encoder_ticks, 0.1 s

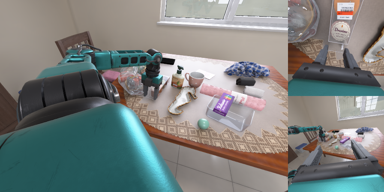R joints 10 24 4 138 -92 68 -28, 366 -85 292, 35 93 -7, 94 -35 2, 94. L joints -1 80 -7 87 -98 86 33, 347 544 44, -6 -4 -100, 57 -82 0, 50. Torso joints 134. Camera 78 77 470, 34 70 -63, 90 -44 0
2156,2316,2091,3617,1000,2822,1728,94,2039,2956,1972,3041,934,3022,2421,50,134

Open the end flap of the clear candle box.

2156,2316,2092,3617,1001,2822,1728,94,2162,2910,1908,2986,915,3115,2390,48,134
